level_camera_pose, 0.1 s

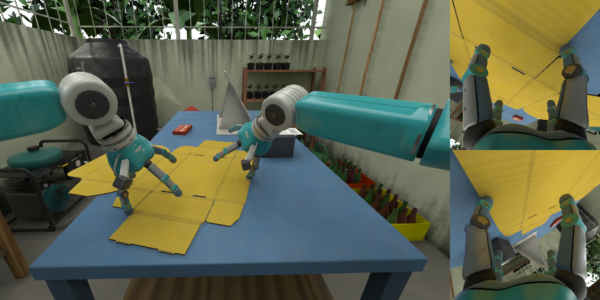R 43 215 510, -33 69 64, -33 -72 61, 126, tips 0 -69 125, 73 0 123, 0 73 123, -73 0 123. L -161 236 387, 21 91 36, -46 42 -78, 126, tips 0 73 123, 73 0 123, 0 -73 123, -73 0 123. Base. Head 0 22. Camera 277, 0 38 93, 100 0 0
R511554378467569564467428561126t500500500i500500500m500500500r500500500 L460559347521591536454542422126t500500500i500500500m500500500r500500500 B500500500 E500500

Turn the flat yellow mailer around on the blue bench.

R505555369464574557460433562126t500494498 L455559341522591536454542422126t500501500 E499500
